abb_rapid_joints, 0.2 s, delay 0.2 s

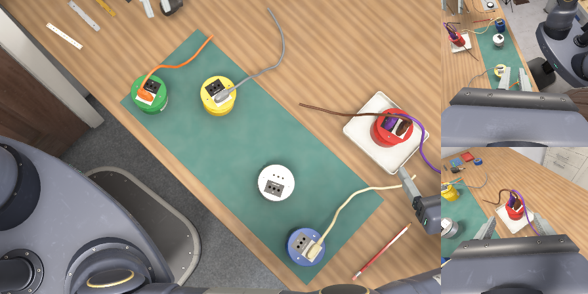R joints 43 50 -4 55 47 75 65, 581 -478 148, 53 64 -56, 77 -64 0, 83. L joints -5 36 7 71 20 91 72, 471 49 319, -37 -62 -69, -86 51 0, 17. Torso joints 512. Camera 239 -263 1034, 16 12 -98, 61 -79 0
T_ROB_R: MoveAbsJ [42.6,50.1,-4.5,54.7,47.3,74.8,65.3], vmax, fine, tool0;
T_ROB_R: g_MoveTo 83.3;
T_ROB_L: MoveAbsJ [-4.8,36.4,7.5,71.3,19.7,90.9,71.9], vmax, fine, tool0;
T_ROB_L: g_MoveTo 16.9;
Set_torso [512.3];

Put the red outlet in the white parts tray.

Stop;
